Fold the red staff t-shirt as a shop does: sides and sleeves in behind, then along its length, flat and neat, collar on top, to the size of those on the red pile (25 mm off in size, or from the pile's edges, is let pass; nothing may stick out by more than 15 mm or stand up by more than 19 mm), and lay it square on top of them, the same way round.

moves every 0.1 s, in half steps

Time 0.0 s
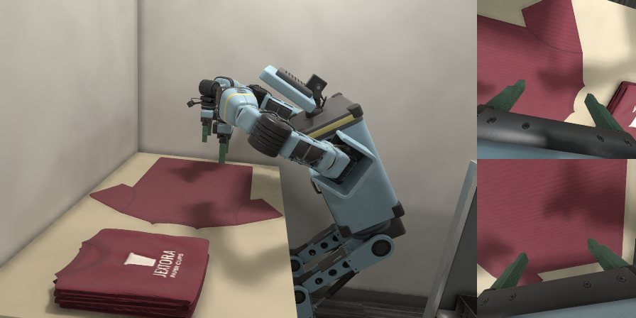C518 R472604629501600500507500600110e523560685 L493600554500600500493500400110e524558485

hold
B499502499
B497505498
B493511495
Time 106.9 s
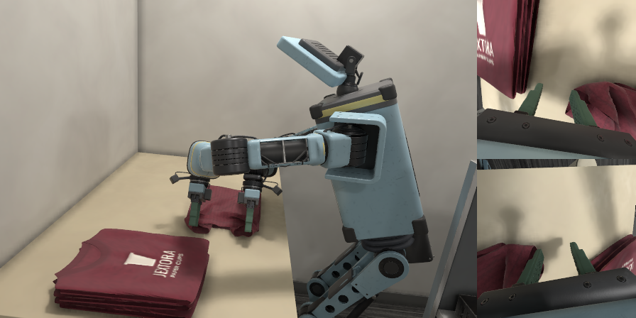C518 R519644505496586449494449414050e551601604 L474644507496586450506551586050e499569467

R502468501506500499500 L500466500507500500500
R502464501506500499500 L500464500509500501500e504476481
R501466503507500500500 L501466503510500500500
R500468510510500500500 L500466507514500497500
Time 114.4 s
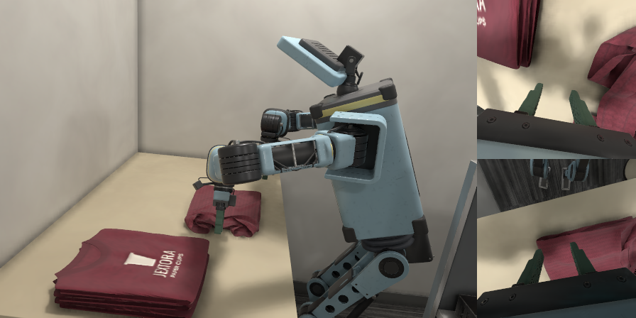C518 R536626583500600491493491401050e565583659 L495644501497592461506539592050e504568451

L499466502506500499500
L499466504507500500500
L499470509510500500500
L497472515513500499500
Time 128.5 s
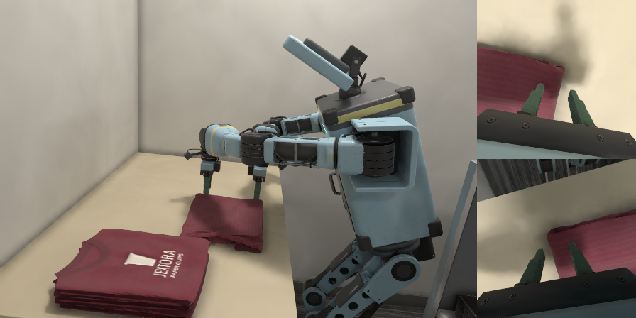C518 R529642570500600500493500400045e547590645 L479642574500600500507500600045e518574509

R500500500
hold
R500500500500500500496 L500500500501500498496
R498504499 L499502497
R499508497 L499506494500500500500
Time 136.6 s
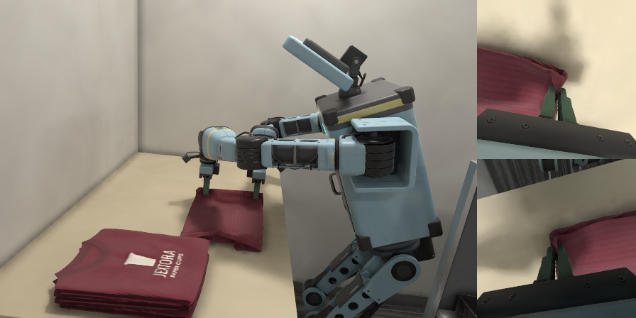C518 R528641567500600505495505400007e544589641 L478641570500600506505494600007e515575501

R495436482511500498500e459444467 L494434484511500498500
R495434482513500499500e455418467 L494434484513500499500
R494436481513500499500e457406463 L492436483513500499500
R492436480513500499500e465408459 L494438481513500499500e487468452
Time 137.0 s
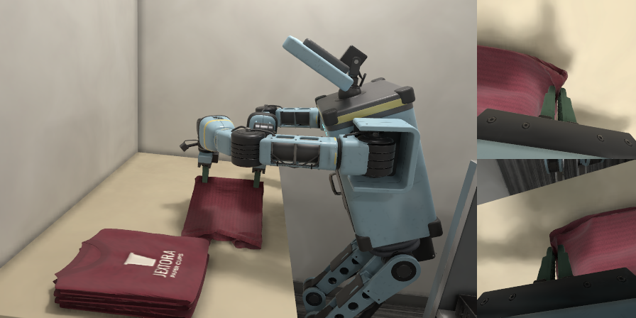C518 R526627563501599514495514401007e535574633 L477627566501599514505486599007e511569490

R492436480514500497500e472416456 L492436480514500497500
R492438480514500497500e478416454 L489436480513500499500
R491438482513500499500e485412455 L489440480513500499500
R490436483513500499500e491418457 L490436483514500500500
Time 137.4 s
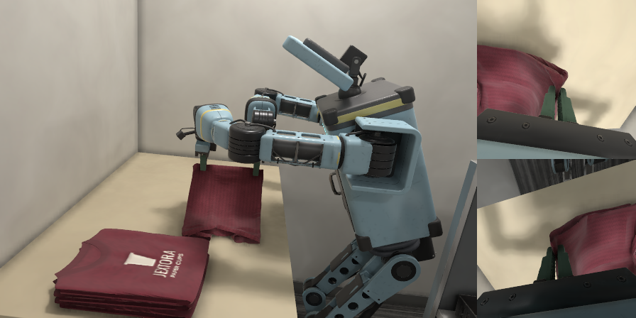C518 R524615560501597523495523403006e530555624 L475615562501597523505477597007e509563481

R489438485513498499500e498420457 L487440484513498499500
R486436485513498499500e505412457 L484436484513498499500
R484438489513496499500e509416458 L481438482513496499500
R481440492513494499500 L480440479513494499500
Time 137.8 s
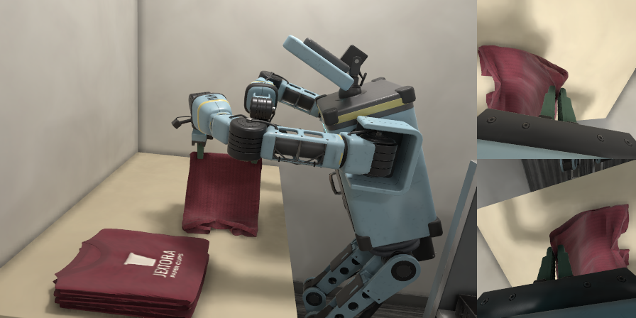C518 R521602557501595532497532405006e531538615 L472602559501595532503468595007e508559474

R477436494513492499500e517430461 L476436479513492499500
R476440496513490499500e523426460 L476442479513490499500
R473438496513488502500e523436463 L473440479513488502500
R473438496513488502500e525442464 L473436479513488502500
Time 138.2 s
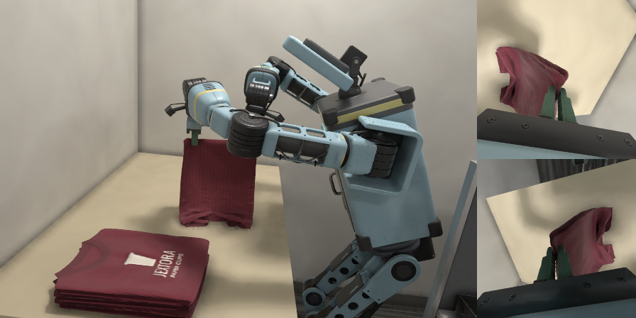C518 R515587556498591542504542409006e535524607 L466587553498591542496458591007e508554468

R474442499514488500500e527446465 L473444476513488499500
R471440500514486500500e521460469 L471440478514488500500
R470442501513486502500e515474474 L471442478515486503500
R469444506515484503500 L473444476515484503500
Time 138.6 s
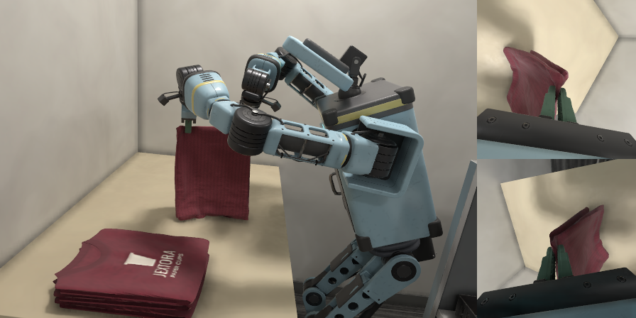C518 R509574556493587550513550414006e539515601 L460575549493586550487449585007e509551464

R468444507515482503500e516476480 L474444475515480503500
R467446509517478504500e519472479 L474446475515478503500
R464448514517474504500 L473450472515474503500
R460450516517472504500e508490498 L473450472515472506500
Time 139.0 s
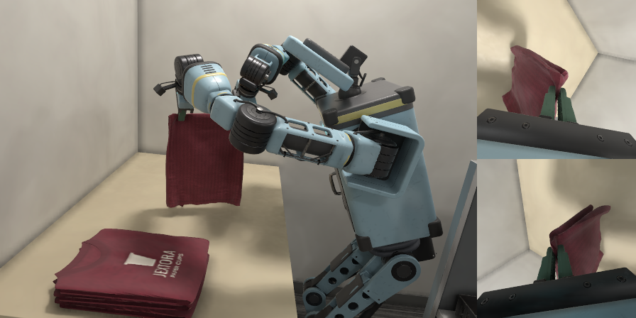C518 R501563558481580557525560424006e543510597 L454563543481580557474440576007e510548458

R463456516514476505500e505494503 L476456474514474505500
R469464513511478505500e507492505 L481464478511478505500
R476472510509482504500e503496507 L487472484509484504500
R483480508508488503500e497504508 L492482487506488502500
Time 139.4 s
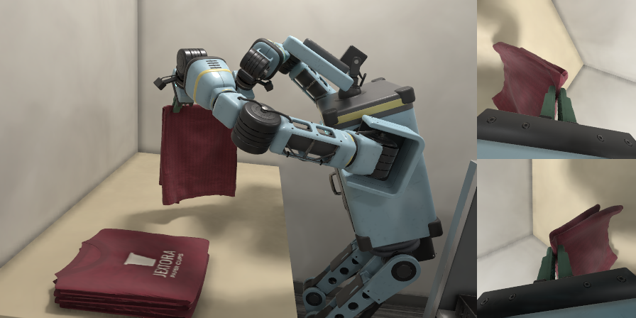C518 R495556561470575559534566433006e544509598 L451556538470575559466434567007e512546452

R489490505503494502500 L495488494
R496498502 L497498498502496501500
hold
L500500500500500500500
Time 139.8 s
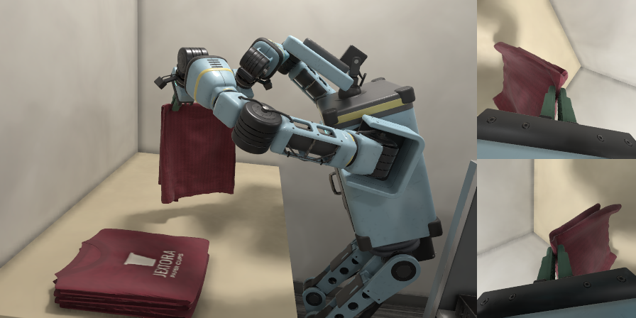C518 R494555561469574559535567434006e543510599 L450555538468574559465433565007e512545451

L500500500
L500500500
hold
hold
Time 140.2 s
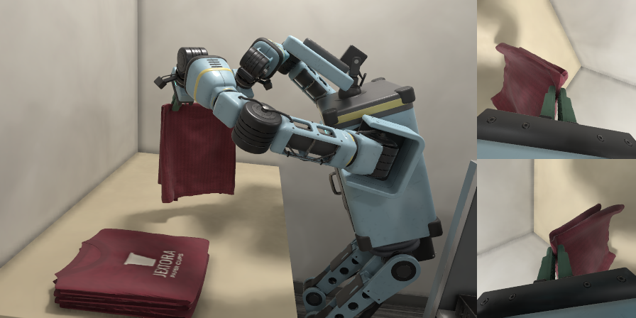C518 R494555561469574559535567434006e543509599 L450555538469574559465433566007e512545451

hold
L499500497
hold
hold
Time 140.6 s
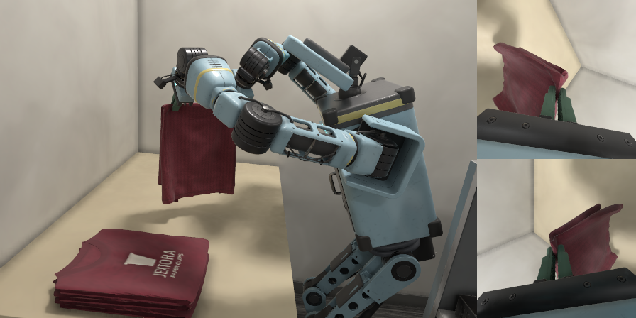C518 R494555561469574559535567434006e543509599 L450555538469574559465433566007e512545451

hold
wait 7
R494498501504496501500 L497498498502496501500
R486498503506492502500 L493496493503492502500
R479496502507488505500 L489494485507488505500
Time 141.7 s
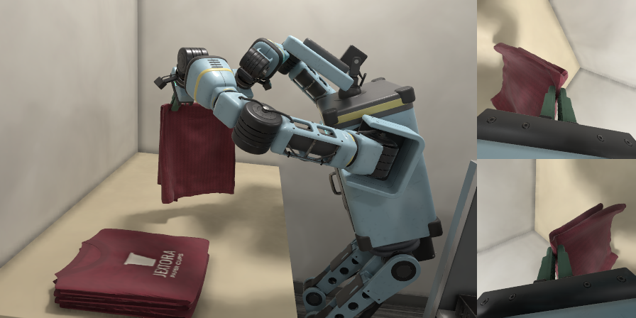C518 R492555561467573560536568437006e543510598 L449555537467574559464432564007e512545450

R473494504508486506500 L484494481508486506500
R463492504511482505500 L479494478511482505500
R453492504512478508500 L475492476513478509500
R449494504513476509500 L473494472513476509500
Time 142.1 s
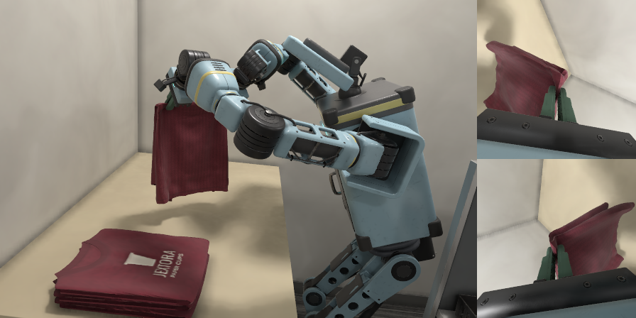C518 R485553562456567559540574446006e543510599 L445554533456567559460426554007e514547445

R449494504512476511500 L473494472512476511500
R447494503512476511500 L473496472512476511500
R444496503512476511500 L473498472512476511500
R442498499512476511500 L472500471511476512500
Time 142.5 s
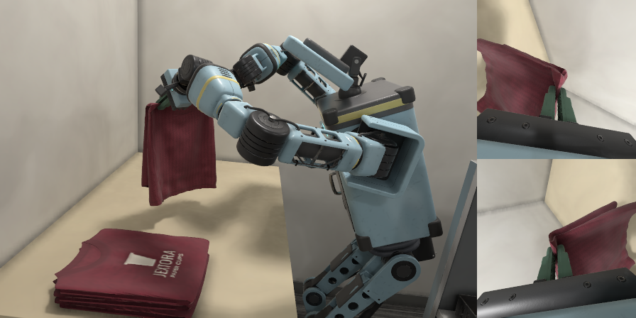C518 R473552563441558556543581460006e542511600 L439553526441558555457419539007e516549439

R439498497511476512500 L469498471509476511500
R437498496510476514500 L470498472509476511500
R437500496508476513500 L470498472508476513500
R436500495508476513500 L469500471508476513500
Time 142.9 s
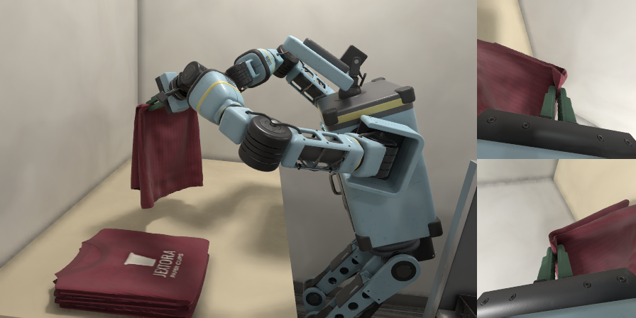C518 R460553562427549548541587474006e540514600 L433553520427549547459413526007e517550436

R435498492508476513500 L468500473508478513500
R441498491507478512500 L471502475507480512500
R451500493505482511500 L476500479505482511500
R465498495503486509500 L481498485504486508500e500500500
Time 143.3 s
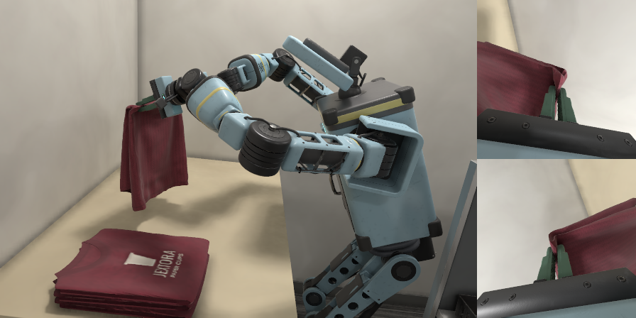C518 R447552560417540538537591484006e538517601 L427553515417540537463408516007e517553435

R473498496503490507500 L488500489503490507500
L495498494
R497500498
hold
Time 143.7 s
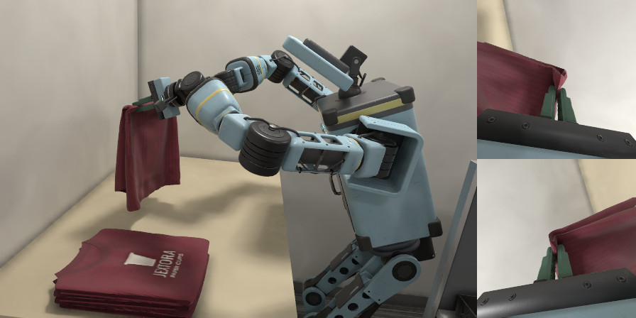C518 R444552560414538534535593486006e537518601 L425553514414537534465407514007e517553435

hold
hold
B502503506
B508510519
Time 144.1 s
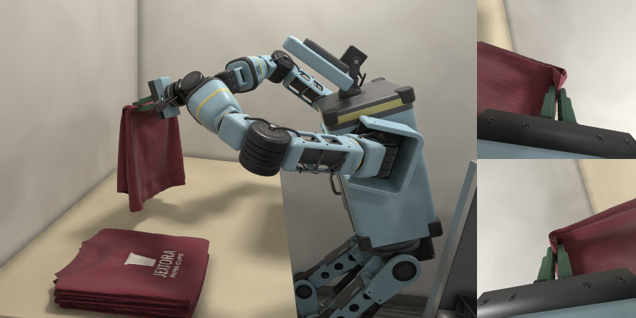C518 R444552559414538534535593486006e537518601 L425553514414538534465407514007e517553434

B515518535
B521525548
B524531557
B525533561
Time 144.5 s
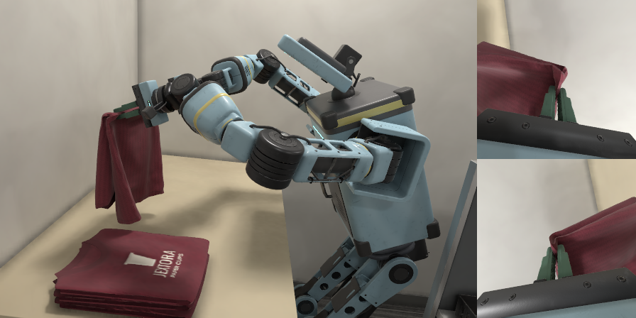C518 R432553527410538522537593491006e519518581 L420553479410538522463407509007e521553414

B524531559
B521526551
B517520539
B510513524
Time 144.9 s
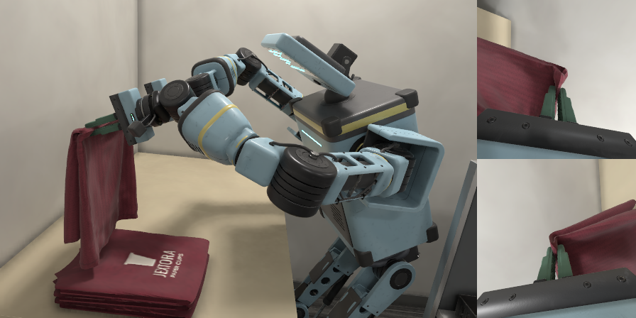C518 R424553487408538508538593497006e502518555 L420553438408538508463407503007e530553390

hold
hold
hold
hold
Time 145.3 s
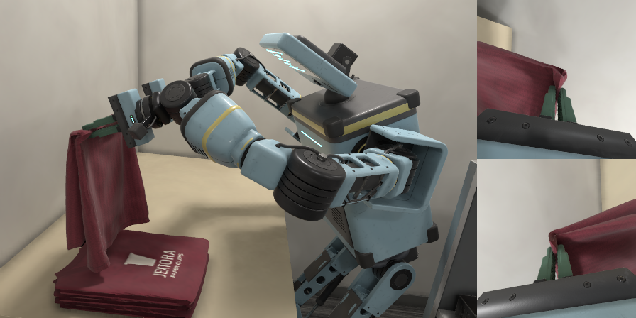C518 R425552485408538507538593497006e501518552 L421552435407537507463407503007e532553388

hold
hold
hold
R501498503
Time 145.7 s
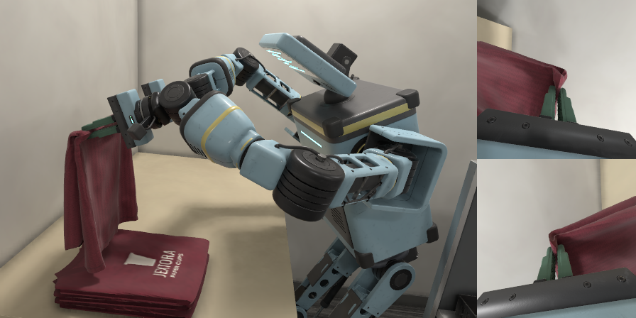C518 R424553484408538507538593498006e501518552 L421553435408538507463407503007e532553388

hold
hold
hold
hold
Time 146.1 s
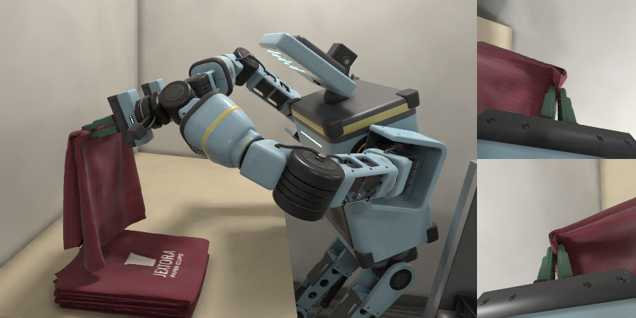C518 R424552484408538507538593497006e501518552 L421553435408538507463407503007e532553388

hold
hold
L500500500
hold
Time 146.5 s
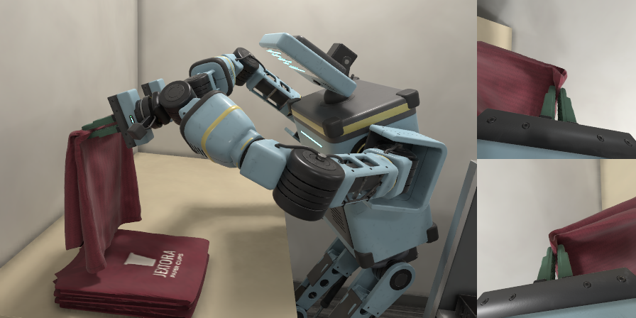C518 R424552484408538507538593497006e501518552 L421553435408538507463407503007e532553388

hold
hold
hold
hold
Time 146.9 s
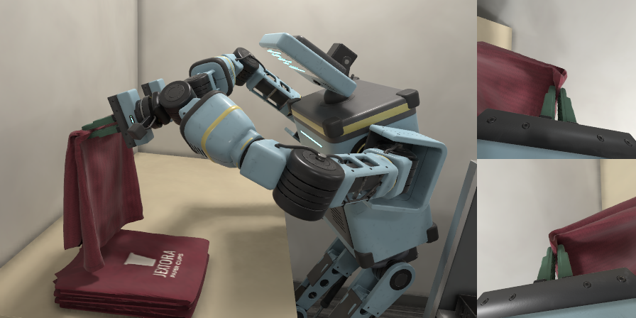C518 R424552484408538507538593497006e501518552 L421553435408538507463407503007e532553388

hold
hold
hold
hold
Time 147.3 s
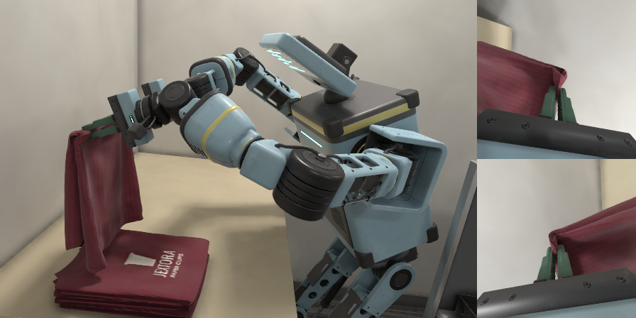C518 R424552484408538507538593497006e501518552 L421553435408538507463407503007e532553388

hold
hold
hold
hold
hold
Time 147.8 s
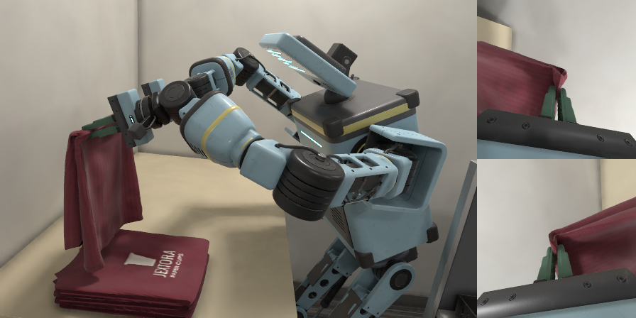C518 R424552484408538507538593497006e501518552 L421553435408538507463407503007e532553388

hold
hold
hold
R494500498 L496498499
R486500495501500503500 L489498498501500503500
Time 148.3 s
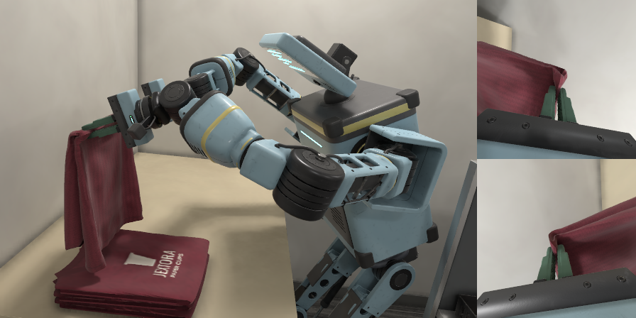C518 R424552484408538507538593497006e501519552 L420553435408538507463407503007e531553388

R480502494501500506500 L482500495
R476502493 L476502493499500504500
R468500493501500506500 L468500493500500507500
R464500492502500508500 L462500491502500508500
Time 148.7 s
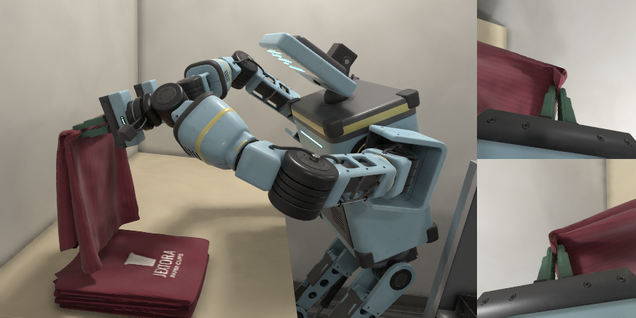C518 R419553483406535507535594498006e500521549 L415553434406534507466406503007e529554390

R461500490502500508500 L461500490502500508500
R460500492502500508500 L461500490502498508500
R461500493502498508500 L461500493502498508500
R462500496502500508500 L461500493502500508500e483500522
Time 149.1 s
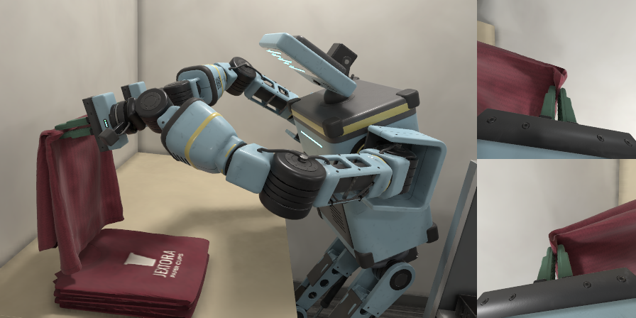C518 R410553481405529507529596498006e499526544 L407553432405529507471404502007e526556394

R462500496500500510500 L460500494500500510500
R460502494500500510500 L460500494500500510500
R456504497500500510500 L459504496500500510500
R456506497501500513500 L457504495501500513500
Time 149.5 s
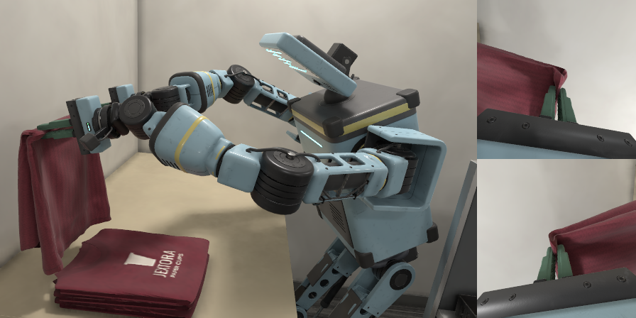C518 R402553480403524507524597498006e498533539 L399553431403524507476403502007e522557400

R455508498503500514500 L455510496501500513500
R456512497501498513500 L456514497501500513500
R464514500502498511500 L464512500502498511500
R473518501502500508500 L472518498502498508500
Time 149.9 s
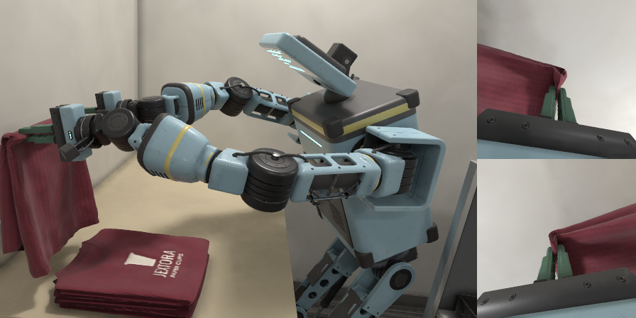C518 R393556479401515507515599499006e498542533 L390556430401515507485401501007e517560408

R484520499 L483520500
R491526499 L491524499
R494530501 L494532498
R494538501 L496538499
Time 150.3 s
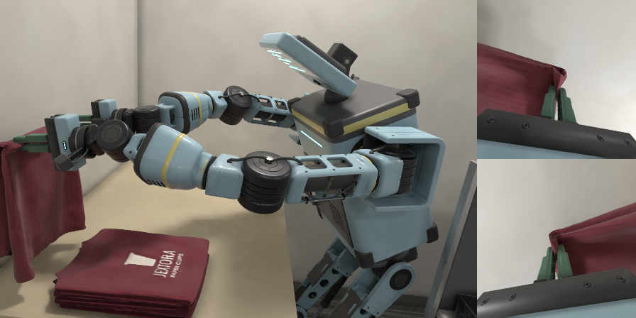C518 R390562479401513507513599500006e498548530 L386562430401513507487401501007e516564411

R494538501 L496536499500500500500
R498534499500500500500 L497532501e499508502
R500524500 L500524500498500499500e500504500
R502518501 L500518500
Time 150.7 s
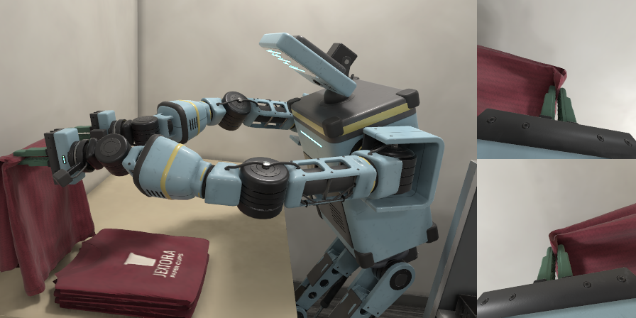C518 R389569479401513507513599499006e498552529 L385569430401513507487401501007e515566412

R500510500500500500500 L500510500501500498500
hold
hold
R502498501500500500500
